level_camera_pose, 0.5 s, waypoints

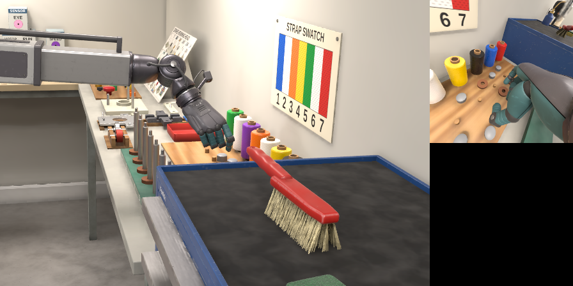R 35 463 1512, 31 93 20, 54 0 -84, 28, tips 16 15 108, 16 80 107, 7 36 87, -8 31 78, -18 32 70. Base. Camera 589, 1 28 96, 100 -4 0
R509616628531593520554500416028t500500500i500500500m500500500r500500500l500500500 B500500500

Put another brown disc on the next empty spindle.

R534634624527593523565500424027t500501500l500500501
